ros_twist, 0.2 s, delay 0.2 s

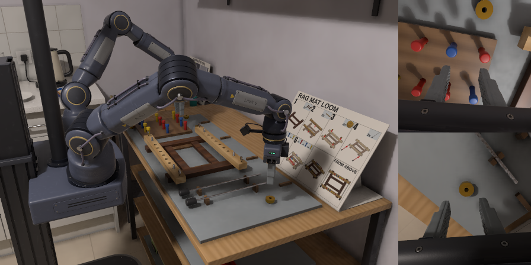R 557 -403 107, 0 0 -100, 63 78 0, 40. L 520 297 110, 0 0 -100, 9 -100 0, 40. Base. Camera -19 -1185 645, 37 85 -38, 92 -40 -1

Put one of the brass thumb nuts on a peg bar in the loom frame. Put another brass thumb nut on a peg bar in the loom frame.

right_twist: {linear: {x: 0.001, y: 0.002, z: 0.001}, angular: {x: 0.00, y: 0.00, z: 0.00}}
right_gripper: {position: 0.040}
left_twist: {linear: {x: 0.138, y: 0.224, z: -0.001}, angular: {x: 0.03, y: 0.01, z: 1.20}}
left_gripper: {position: 0.040}
cmd_vel: {linear: {x: 0.000, y: 0.000}, angular: {z: 0.00}}
